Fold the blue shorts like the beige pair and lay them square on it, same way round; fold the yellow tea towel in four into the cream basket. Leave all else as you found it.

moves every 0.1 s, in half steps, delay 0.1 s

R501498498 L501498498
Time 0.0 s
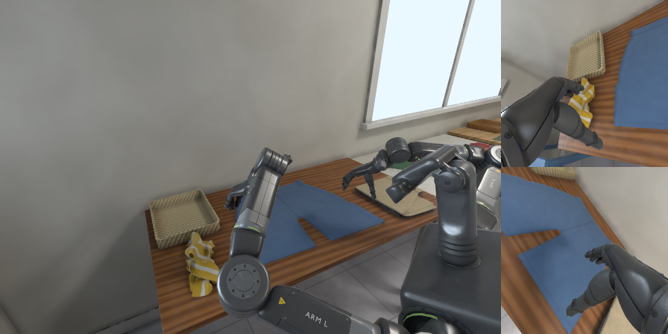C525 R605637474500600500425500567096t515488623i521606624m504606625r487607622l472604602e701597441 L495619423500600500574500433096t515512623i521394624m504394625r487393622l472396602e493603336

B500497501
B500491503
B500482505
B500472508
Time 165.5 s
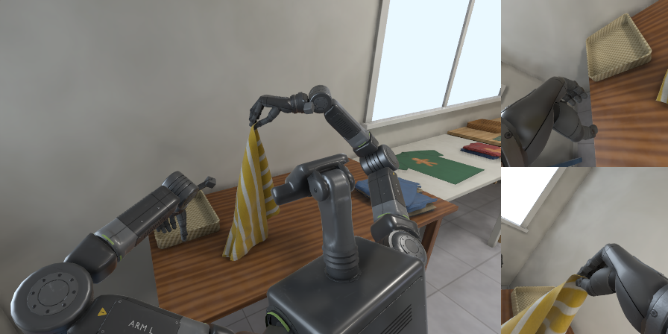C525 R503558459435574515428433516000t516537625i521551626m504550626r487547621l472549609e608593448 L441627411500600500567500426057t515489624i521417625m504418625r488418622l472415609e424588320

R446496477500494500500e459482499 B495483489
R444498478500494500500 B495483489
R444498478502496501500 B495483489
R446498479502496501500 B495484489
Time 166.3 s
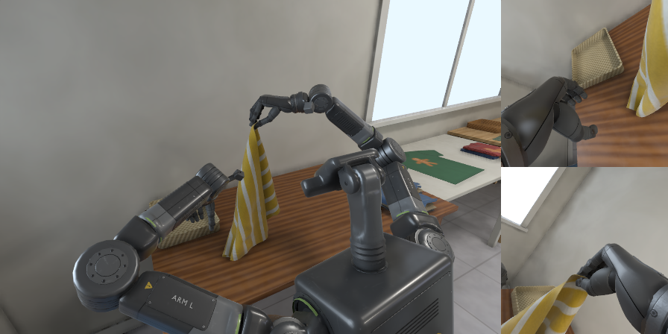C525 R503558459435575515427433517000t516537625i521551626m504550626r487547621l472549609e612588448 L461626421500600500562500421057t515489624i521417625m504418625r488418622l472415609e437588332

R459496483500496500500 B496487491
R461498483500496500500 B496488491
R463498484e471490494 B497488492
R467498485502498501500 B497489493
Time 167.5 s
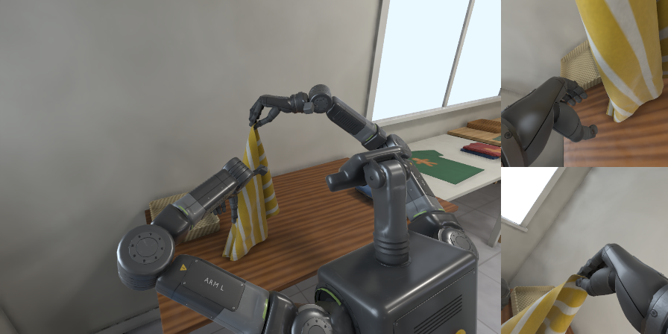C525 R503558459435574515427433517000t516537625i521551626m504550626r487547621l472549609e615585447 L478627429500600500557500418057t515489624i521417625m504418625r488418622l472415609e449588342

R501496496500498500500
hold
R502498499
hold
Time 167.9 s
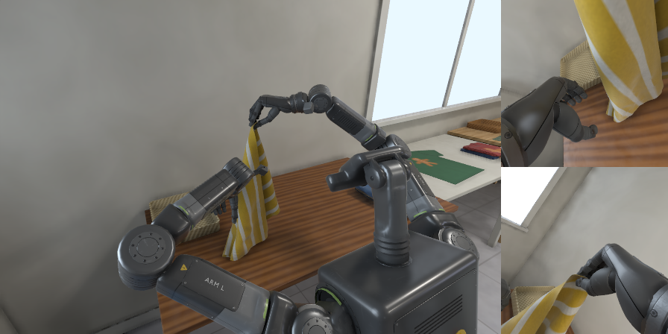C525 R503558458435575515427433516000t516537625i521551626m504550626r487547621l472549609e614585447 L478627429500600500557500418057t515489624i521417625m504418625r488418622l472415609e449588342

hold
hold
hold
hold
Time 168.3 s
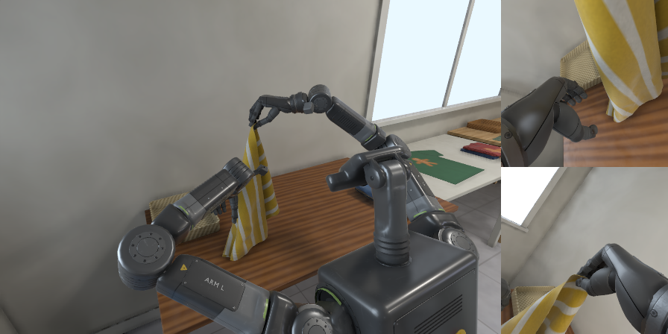C525 R503558459435574515427433516000t516537625i521551626m504550626r487547621l472549609e614585447 L478627429500600500557500418057t515489624i521417625m504418625r488418622l472415609e449588342

hold
hold
hold
hold
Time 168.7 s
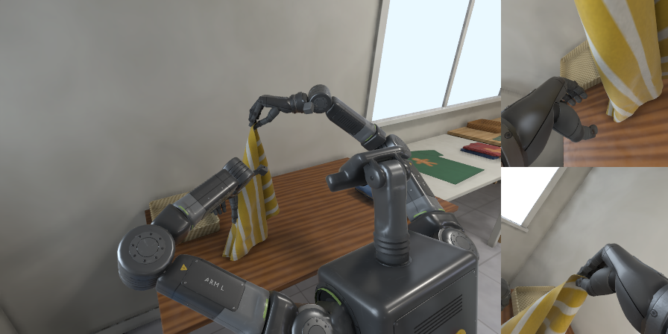C525 R503558459435574515427433516000t516537625i521551626m504550626r487547621l472549609e614585447 L478627429500600500557500418057t515489624i521417625m504418625r488418622l472415609e449588342

R504498501 L507498498500498500500
R505498504 L510500494
R508498508 L517502492500494500500
R509496511 L519502491500492500500
R511498513 L525504492500490500500
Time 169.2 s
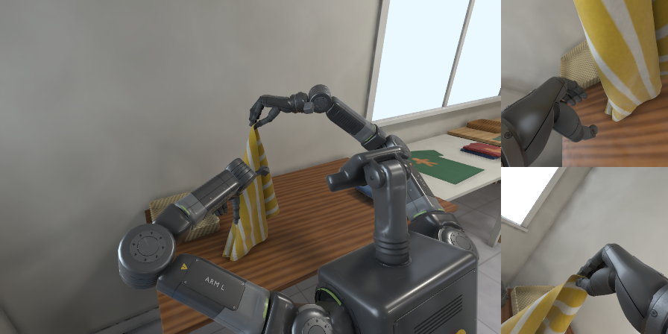C525 R503558460435575515427433516000t516537625i521551626m504550626r487547621l472549609e615585447 L479627428500600501560500420057t515489624i521417625m504418625r488418622l472415609e450587342

R512500518 L531506492500490500500
R511500522 L535508493500488500500
R510500524 L538510496499488502500
R508500523 L537512500500486500500
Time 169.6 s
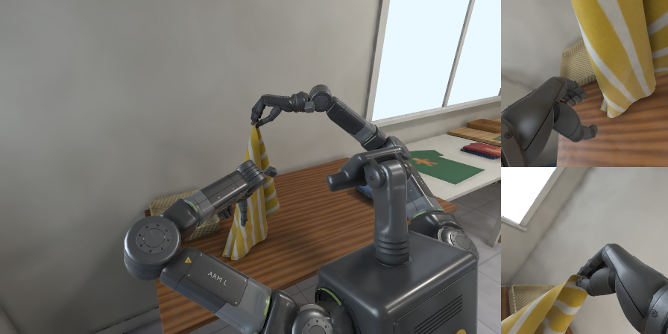C525 R505558464435574515427433516000t516537625i521551626m504550626r487547621l472549609e615587448 L485629427500600501565500424057t515489624i521417625m504418625r488418622l472415609e451585345

R506502524 L539514502500486500500
R503504526 L538516506500486500500
R501508527 L539516509498486499500e532480544
R497510526 L541518515498484499500
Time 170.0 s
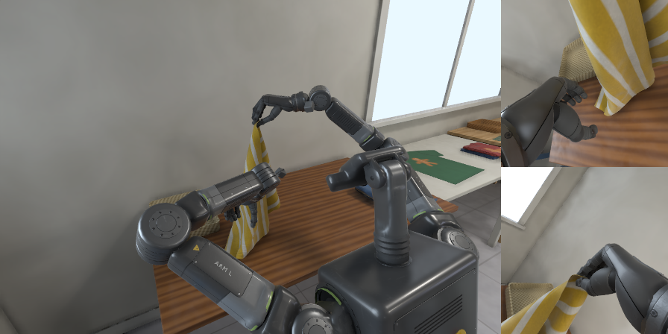C525 R505559469435575515427433516000t516537625i521551626m504550626r487547621l472549609e614588448 L492632428500600501572500431057t515489624i521417625m504418625r488418622l472415609e455582352

R495514528 L547518519500484500500
R492518529 L548520523500486500500
R492522531 L546522527500486500500
R490522530 L542522528500484500500
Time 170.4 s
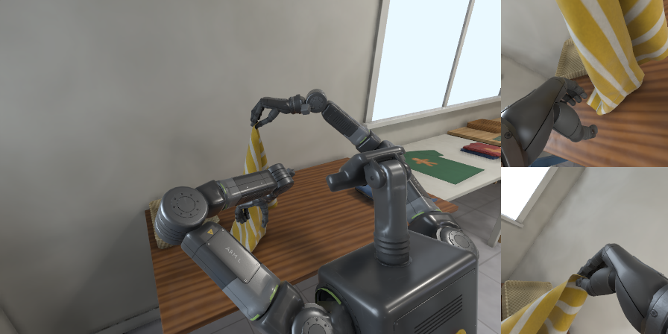C525 R504563475435574515427433516000t516537625i521551626m504549626r487547621l472549609e612591450 L501636432500600500579500439057t515489624i521417625m504418625r488418622l472415609e462579361

R490522528 L538522529500484500500
R489522526 L532520527500488500500
R489522524 L528520528502490501500
R489526524e489512503 L524520527502490501500e533504538
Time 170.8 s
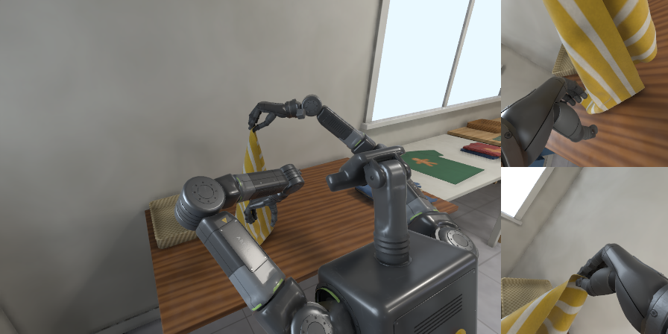C525 R501568481435575515427433516000t516537625i521551626m504549626r487547621l472549609e609594451 L508641438500600500585500447057t515489624i521417625m504418625r488418622l472415609e470579372

R489526524 L523520529500490500500
R490528522 L523518529500492500500
R488528522 L521520529500492500500
R488528520 L515518527502492501500
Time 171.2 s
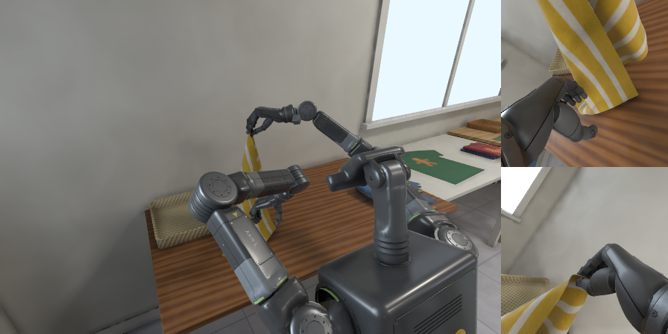C525 R499573486435574515427433516000t516537625i521551626m504549626r487547621l472549609e608597451 L512645444500600500588500452057t515489624i521417625m504418625r488418622l472415609e476580380

R489526518 L512516524500492500500
R490522514 L509514521500494500500
R491518510 L508512517500496500500
R494512507 L505508514502496501500
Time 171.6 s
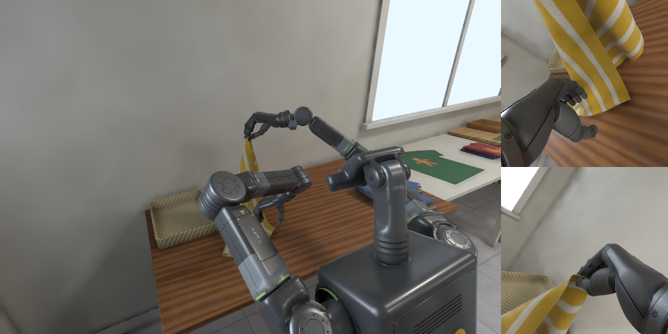C525 R497579490435574515427433516000t516537625i521551626m504549626r487547621l472549609e605600452 L515649450500600499590500456057t515489624i521417625m504418625r488418622l472415609e481583385

R497510503 L504504509
R499504502
hold
L501498498
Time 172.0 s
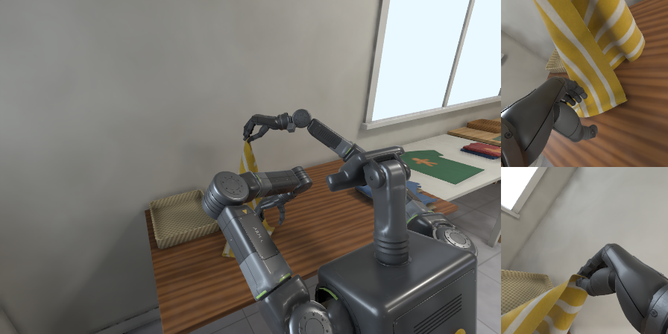C525 R496581492435574515427433516000t516537625i521551626m504549626r487547621l472549609e604602452 L515650451500600500591500458057t515489624i521417625m504418625r488418622l472415609e482584387

hold
hold
hold
hold
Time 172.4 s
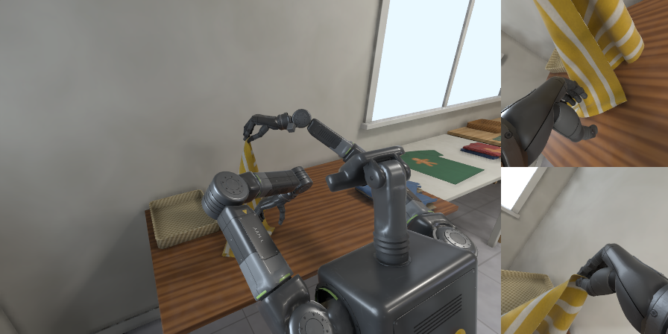C525 R496581492435574515427433516000t516537625i521551626m504549626r487547621l472549609e604602452 L515650451500600500591500458057t515489624i521417625m504418625r488418622l472415609e482584387

hold
hold
hold
hold
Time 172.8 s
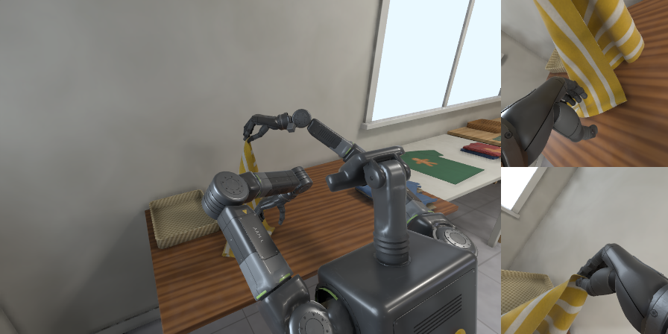C525 R496581492435574515427433516000t516537625i521551626m504549626r487547621l472549609e604602452 L515650451500600500591500458057t515489624i521417625m504418625r488418622l472415609e482584387

hold
hold
hold
hold
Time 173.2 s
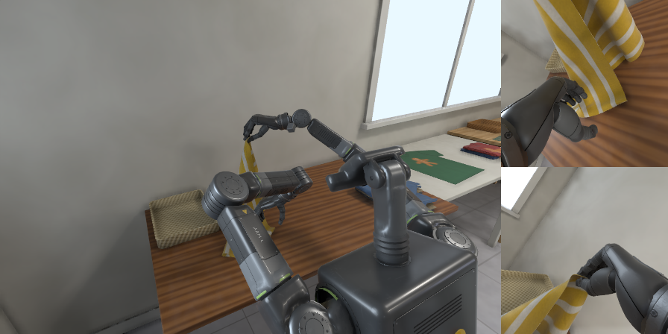C525 R496581491435574515427433516000t516537625i521551626m504549626r487547621l472549609e604602452 L515650451500600500591500458057t515489624i521417625m504418625r488418622l472415609e482584387

hold
hold
hold
hold
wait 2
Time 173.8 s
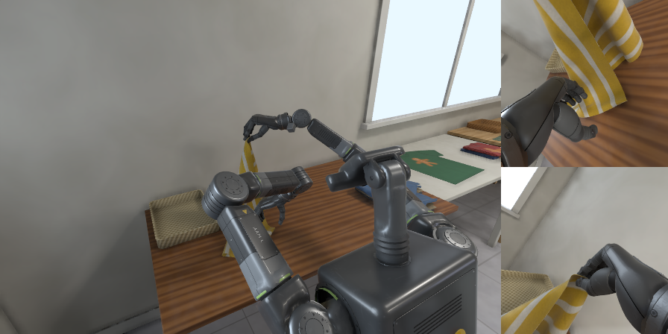C525 R496581492435574515427433516000t516537625i521551626m504549626r487547621l472549609e604602452 L515650451500600500591500458057t515489624i521417625m504418625r488418622l472415609e482584387

hold
hold
hold
hold
